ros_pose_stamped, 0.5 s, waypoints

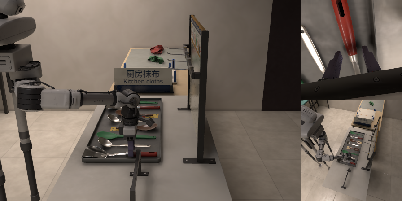R 706 -167 31, 0 -1 -100, 1 -100 1, 44. Base. Camera 841 -1394 686, -4 94 -34, 100 4 -1
pose: {position: {x: 0.7064, y: -0.1671, z: 0.0314}, orientation: {x: 1.000, y: 0.003, z: -0.001, w: 0.003}}
gripper: {position: 0.0443}
base: {forward: 0.0000, left: 0.0000, turn_left: 0.000}

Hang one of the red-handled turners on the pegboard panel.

pose: {position: {x: 0.7055, y: -0.1673, z: 0.0131}, orientation: {x: 1.000, y: 0.003, z: -0.003, w: 0.005}}
base: {forward: 0.0000, left: 0.0001, turn_left: 0.000}
